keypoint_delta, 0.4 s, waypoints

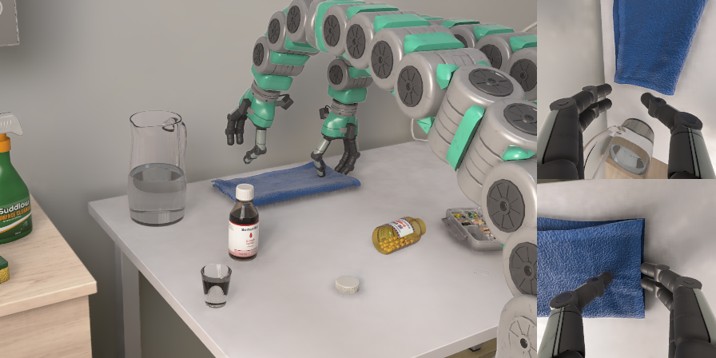R 176 636 1613, -10 99 6, 85 5 53, 39, tips 0 -28 145, 12 27 147, -12 27 146. L -33 538 1477, -28 91 31, 49 42 -77, 40, tips 0 29 146, 12 -28 146, -12 -28 146. Camera 656, 2 38 92, 100 -4 0

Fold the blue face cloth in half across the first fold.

R498503499504501503496500498t500503501i500496500m500498501 L508489489502498500505504494t500500500i500500500m500500500
